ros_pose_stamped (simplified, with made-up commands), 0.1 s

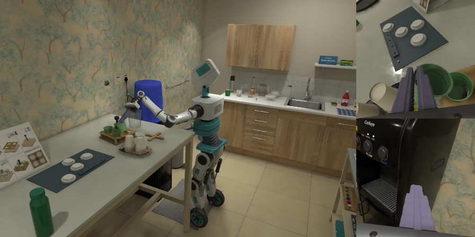R 488 -270 777, 72 63 -28, 66 -75 0, 0. L 321 825 1258, 3 81 -58, 96 -19 -22, 7. Base. Camera -999 2051 1920, 52 -78 -34, -83 -56 2
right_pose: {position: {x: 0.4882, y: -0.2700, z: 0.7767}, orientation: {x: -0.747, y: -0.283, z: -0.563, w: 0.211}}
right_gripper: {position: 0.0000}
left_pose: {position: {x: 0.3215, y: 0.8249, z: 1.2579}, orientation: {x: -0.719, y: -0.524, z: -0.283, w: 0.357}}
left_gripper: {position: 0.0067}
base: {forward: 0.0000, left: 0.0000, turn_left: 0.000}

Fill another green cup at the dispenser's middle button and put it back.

right_pose: {position: {x: 0.4882, y: -0.2701, z: 0.7767}, orientation: {x: -0.747, y: -0.283, z: -0.563, w: 0.211}}
right_gripper: {position: 0.0003}
left_pose: {position: {x: 0.3214, y: 0.8245, z: 1.2585}, orientation: {x: -0.719, y: -0.524, z: -0.283, w: 0.357}}
left_gripper: {position: 0.0000}
